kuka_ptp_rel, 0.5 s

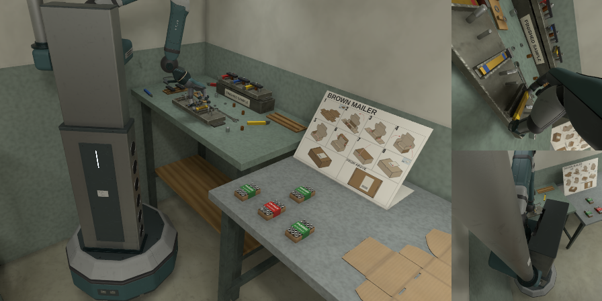R joints 80 56 136 -56 -39, 121 -399 913, -34 -29 -90, 65 -76 0, 43, tips 15 8 124, 15 87 125, 6 45 62. Torso joints 820. Base. Camera -1365 -533 1536, 87 1 -50, 3 -100 4

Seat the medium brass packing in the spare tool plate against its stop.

PTP_REL {A1 0.20, A2 1.90, A3 -1.16, A4 -0.75, A5 0.22}
GRIP(28.1)
